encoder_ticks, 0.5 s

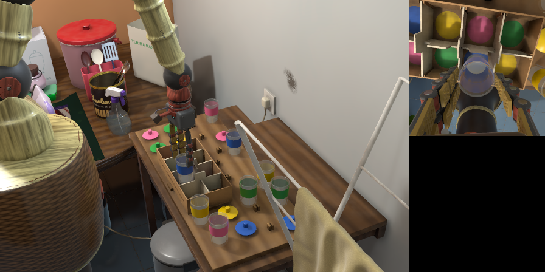R joints -17 20 47 97 -1 16 0, 463 130 159, -2 -1 -100, 31 -95 1, 55. Torso joints 418. Base. Camera 253 -1132 1085, 18 81 -56, 97 -25 -5
1857,2280,2583,3153,2036,2232,2045,55,418,0,0,2048

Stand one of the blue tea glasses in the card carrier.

1856,2332,2601,3118,2031,2196,2050,65,418,0,0,2048
